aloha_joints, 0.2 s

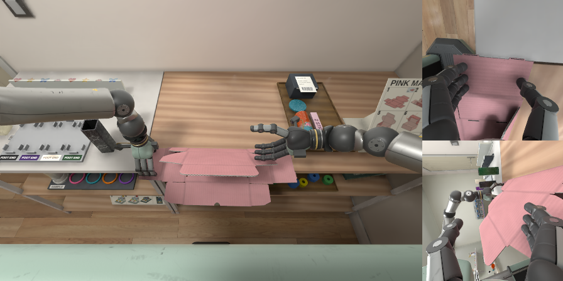R joints 50 74 -80 112 -15 36 -131, 457 -148 1062, 14 95 -27, -3 -27 -96, 112, tips 0 -66 145, 23 64 147, 0 64 147, -23 64 147. L joints 85 42 -116 99 -62 -8 -34, 483 240 880, -1 0 -100, 100 -1 -1, 90, tips 0 54 145, 23 -53 147, 0 -53 147, -23 -53 147. Torso joints 848. Base. Head 0 56. Camera 122 -2 1563, 56 0 -83, 0 -100 0
[1.489, 0.728, -2.026, 1.732, -1.077, -0.132, -0.599, 0.71, 0.000, 0.054, 0.145, 0.023, -0.053, 0.147, 0.000, -0.053, 0.147, -0.023, -0.053, 0.147, 0.881, 1.296, -1.403, 1.954, -0.265, 0.632, -2.281, 0.89, 0.000, -0.066, 0.145, 0.023, 0.064, 0.147, 0.000, 0.064, 0.147, -0.023, 0.064, 0.147, 0.848, 0.000, 0.000, 0.000, 0.001, 0.976]

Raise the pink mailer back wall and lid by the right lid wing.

[1.472, 0.724, -2.032, 1.720, -1.057, -0.145, -0.599, 0.72, 0.000, 0.056, 0.145, 0.023, -0.052, 0.147, 0.000, -0.051, 0.147, -0.023, -0.052, 0.147, 0.854, 1.312, -1.430, 2.011, -0.285, 0.535, -2.320, 0.89, 0.000, -0.066, 0.145, 0.023, 0.064, 0.146, 0.000, 0.064, 0.147, -0.023, 0.064, 0.147, 0.847, 0.000, 0.000, 0.000, 0.001, 0.976]
